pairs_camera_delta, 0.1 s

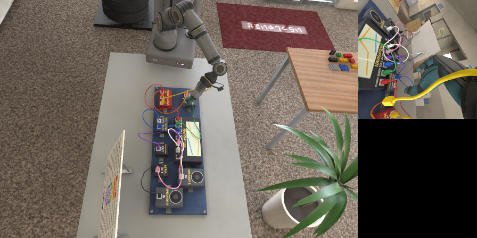R 47 -86 1193, -54 43 72, -48 54 -68, 34, tips 13 7 105, 12 71 105, 6 36 62. Base. Camera 1184, 11 -51 -85

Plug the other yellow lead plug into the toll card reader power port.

position x=+34 y=+2 z=+6 rotation rx=-6.9 ry=+13.6 rz=+11.2 grip=-1 thumb thumb_x=+0 thumb_y=+0 thumb_z=+0 index index_x=+0 index_y=+0 index_z=+0 middle middle_x=+0 middle_y=+0 middle_z=-1 | base forward=+0 left=+0 turn_left=+0.0
